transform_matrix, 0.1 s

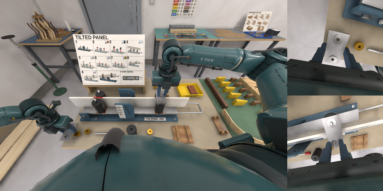R 388 -188 200, 1 1 -100, -26 -97 -1, 21. L 391 308 52, 1 0 -100, -26 -97 0, 48. Base. Head -15 49. Camera 105 -20 549, 64 -17 -75, -26 -97 0
right matrix: 0.965 -0.262 0.008 0.388 -0.262 -0.965 0.005 -0.188 0.007 -0.007 -1.000 0.200; gripper: 0.021
left matrix: 0.966 -0.259 0.007 0.391 -0.259 -0.966 -0.002 0.308 0.008 0.000 -1.000 0.052; gripper: 0.048
base: 0.000 0.000 0.000
head: -0.260 0.851

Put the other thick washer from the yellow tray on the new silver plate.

right matrix: 0.965 -0.262 0.017 0.379 -0.262 -0.965 0.003 -0.185 0.015 -0.007 -1.000 0.192; gripper: 0.013
left matrix: 0.966 -0.259 0.008 0.390 -0.259 -0.966 -0.002 0.308 0.008 0.000 -1.000 0.053; gripper: 0.030
